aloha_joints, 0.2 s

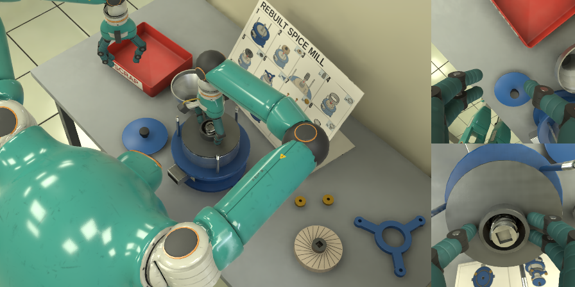R joints 100 33 -79 95 95 -85 20, 426 12 158, 0 0 -100, 47 88 0, 60, tips 0 -41 146, 12 36 147, -12 36 147. L joints 115 82 -108 107 -72 74 -8, 441 318 203, 0 1 -100, 66 -75 -1, 48, tips 0 33 146, 12 -32 146, -12 -32 146. Torso joints 478. Base. Camera -293 -529 1382, 46 34 -82, 60 -80 1
[2.008, 1.429, -1.883, 1.861, -1.257, 1.289, -0.138, 0.38, 0.000, 0.033, 0.146, 0.012, -0.032, 0.146, -0.012, -0.032, 0.146, 1.742, 0.582, -1.373, 1.650, 1.650, -1.477, 0.342, 0.47, 0.000, -0.041, 0.146, 0.012, 0.036, 0.147, -0.012, 0.036, 0.147, 0.478, 0.000, 0.000, 0.000]

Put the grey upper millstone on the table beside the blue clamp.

[2.008, 1.429, -1.883, 1.861, -1.257, 1.289, -0.138, 0.39, 0.000, 0.034, 0.146, 0.012, -0.032, 0.147, -0.012, -0.032, 0.146, 1.742, 0.582, -1.373, 1.650, 1.650, -1.478, 0.342, 0.41, 0.000, -0.036, 0.146, 0.012, 0.031, 0.147, -0.012, 0.035, 0.147, 0.478, 0.000, 0.000, 0.000]
